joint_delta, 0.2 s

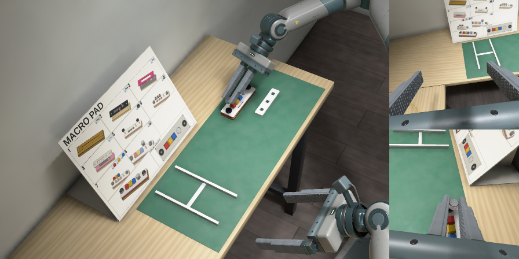R joints 102 93 -108 115 -72 38 -28, 562 -449 71, 60 48 -64, 63 -78 0, 18. L joints 89 50 -45 138 -102 88 48, 534 153 320, 69 -43 -58, -57 -82 -7, 128. Torso joints 565. Base. Camera 721 806 1423, -2 -64 -76, -100 8 -4

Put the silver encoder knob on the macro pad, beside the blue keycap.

R505544500414690618216482 L500500500500500500500500 B500500500
